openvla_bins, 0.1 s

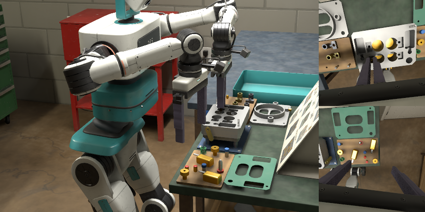R 92 65 1476, 4 92 38, -50 35 -79, 128. L 218 -9 1802, 4 92 38, -32 37 -87, 9. Base. Camera 794, -4 -92 -38

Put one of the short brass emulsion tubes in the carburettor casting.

128 128 128 128 128 128 255 128 129 128 128 128 128 1 128 128 128
